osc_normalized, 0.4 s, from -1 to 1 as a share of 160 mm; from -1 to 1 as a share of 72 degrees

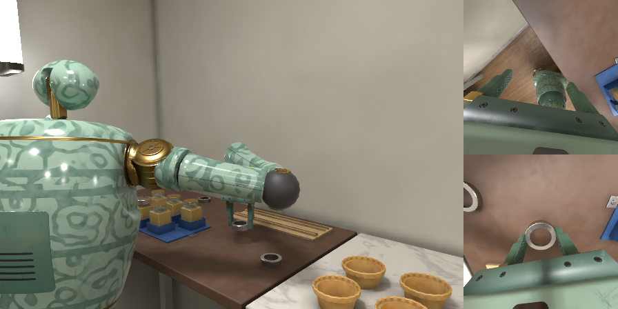R 296 -443 62, 0 0 -100, 38 92 0, 56. L 481 236 154, 0 -1 -100, 0 -100 1, 110. Base. Camera -772 -491 435, 99 7 -14, 6 -100 -2

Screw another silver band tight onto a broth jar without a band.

[0.269, 0.380, 0.281, 0.002, 0.001, 0.476, 0.17, 0.000, 0.000, 0.000, 0.000, 0.000, 0.000, -1.00, 0.000, 0.000, 0.000]
